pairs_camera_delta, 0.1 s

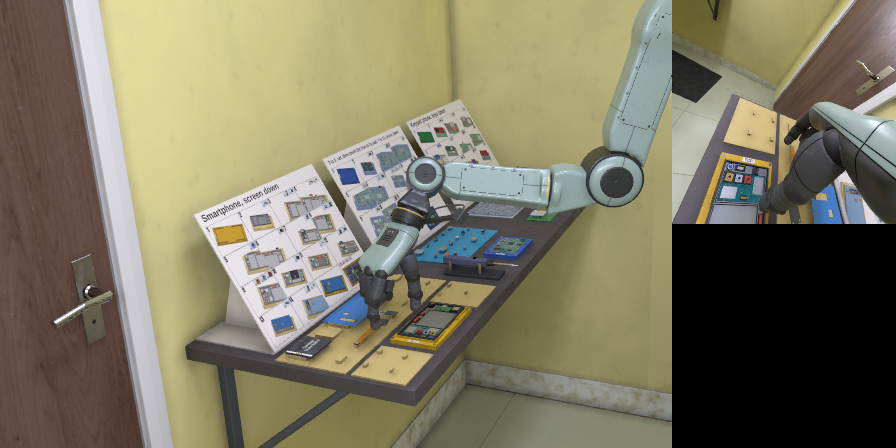R 109 165 1466, 9 95 29, -76 25 -59, 59, tips 20 1 150, 19 105 150, 8 53 89, -13 48 80. Base. Camera 649, -9 -95 -29

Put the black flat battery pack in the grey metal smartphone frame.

position x=-21 y=+2 z=-3 rotation rx=+0.9 ry=+8.5 rz=+3.1 grip=-10 thumb thumb_x=+0 thumb_y=+6 thumb_z=+0 index index_x=+0 index_y=-10 index_z=+0 middle middle_x=+0 middle_y=+0 middle_z=+0 ring ring_x=+0 ring_y=+0 ring_z=+0 | base forward=+0 left=+0 turn_left=+0.0
